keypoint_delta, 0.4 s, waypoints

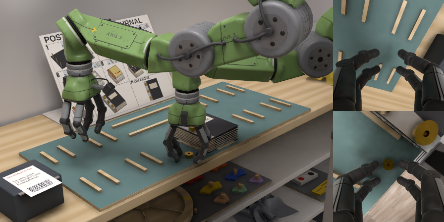R 42 602 1162, 0 100 0, 98 0 -21, 33, tips 18 -24 146, 18 25 147, -18 25 147, -18 -24 147. L -209 516 1132, 0 100 0, -48 0 -88, 32, tips 18 24 147, 18 -24 146, -18 -24 147, -18 24 146. Base. Camera 626, -1 38 92, 100 2 0

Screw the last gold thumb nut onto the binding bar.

R501501500515500496484500503t500510500i500495500m500495500r500505500 L500500500500500500500500500t500499500i500499501m500500500r500499500 B500500500
